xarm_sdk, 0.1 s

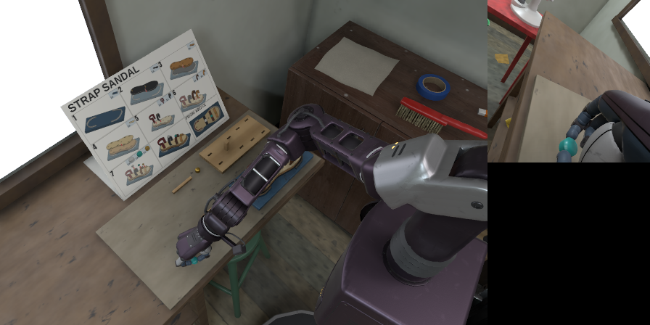R 412 33 36, 0 0 -100, 57 82 0, 6, tips 15 25 90, 15 51 91, 5 37 57, -8 34 51, -18 33 47. Base. Camera 137 290 960, 30 -50 -81, -84 -54 3
arm.set_servo_cartesian([412.1, 33.0, 36.2, 180.0, 0.0, 145.5])
arm.set_gripper_position(65)
arm.move_thumb(14.6, 25.3, 90.2)
arm.move_index(15.0, 51.3, 91.3)
arm.move_middle(5.5, 36.8, 57.3)
arm.move_ring(-8.3, 33.8, 51.3)
arm.move_little(-17.9, 33.2, 46.6)
base.move(0.0, 0.0, 0.0)

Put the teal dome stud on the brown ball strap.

arm.set_servo_cartesian([422.0, -7.2, 61.3, 180.0, 0.0, 138.2])
arm.set_gripper_position(32)
arm.move_thumb(14.6, 27.3, 89.4)
arm.move_index(15.1, 49.2, 90.5)
arm.move_middle(5.5, 36.8, 57.2)
arm.move_ring(-8.4, 33.8, 51.0)
arm.move_little(-17.7, 33.6, 46.4)
